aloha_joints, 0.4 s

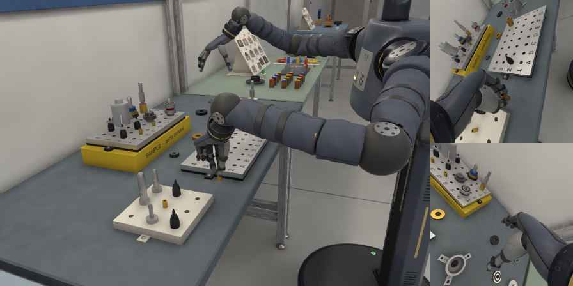R joints 75 52 -52 96 61 -87 34, 610 -300 221, 0 0 -100, 100 0 0, 96, tips 15 -12 123, 21 106 124, 4 106 125, -13 107 122, -28 104 102. L joints 57 63 -54 95 96 -68 -36, 534 298 74, -1 3 -100, -50 87 3, 4, tips 15 -36 124, 24 -56 126, 6 -54 125, -10 -41 61, -22 -40 55. Torso joints 678. Base. Camera 425 1098 504, 13 -91 -40, -99 -12 -4
[0.989, 1.100, -0.934, 1.664, 1.676, -1.186, -0.634, 0.05, 0.015, -0.036, 0.124, 0.024, -0.056, 0.126, 0.006, -0.054, 0.125, -0.010, -0.041, 0.061, -0.022, -0.040, 0.055, 1.318, 0.915, -0.905, 1.684, 1.068, -1.520, 0.601, 1.00, 0.015, -0.012, 0.123, 0.021, 0.106, 0.124, 0.004, 0.106, 0.125, -0.013, 0.107, 0.122, -0.028, 0.104, 0.102, 0.678, 0.000, 0.000, 0.000]

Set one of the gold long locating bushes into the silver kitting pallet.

[1.015, 1.056, -1.007, 1.938, 1.501, -1.168, -0.282, 0.00, 0.017, -0.042, 0.122, 0.022, -0.051, 0.124, 0.006, -0.053, 0.124, -0.010, -0.042, 0.060, -0.022, -0.040, 0.055, 1.316, 0.916, -0.904, 1.685, 1.067, -1.518, 0.601, 1.00, 0.015, -0.012, 0.123, 0.021, 0.106, 0.124, 0.004, 0.106, 0.125, -0.013, 0.107, 0.122, -0.028, 0.104, 0.102, 0.678, 0.000, 0.000, 0.000]
